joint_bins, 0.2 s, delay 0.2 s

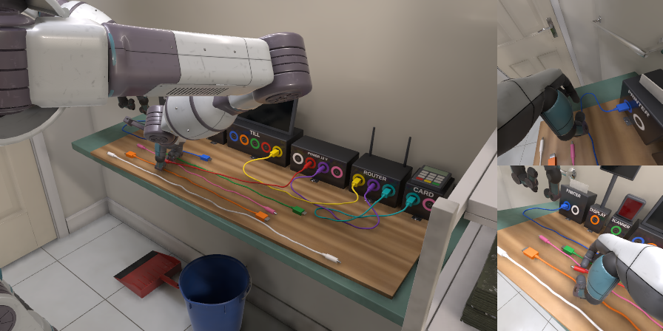R joints 89 20 -121 106 -160 48 -67, 557 143 12, -6 27 -96, 96 28 1, 7, tips 24 41 133, 26 82 134, 9 55 93. L joints 102 47 -124 108 -124 93 -8, 630 353 110, 27 5 -96, 12 -99 -2, 13, tips 24 -35 133, 26 -82 135, 9 -54 93. Torso joints 557. Base. Camera -223 -839 730, 66 55 -51, 64 -77 0

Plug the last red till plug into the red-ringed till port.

128 128 128 128 128 128 128 9 128 129 128 128 128 128 128 128 128 128 128 128 128 128 128 128 29 128 128 128 128 128 128 128 128 128 128 128 128 128
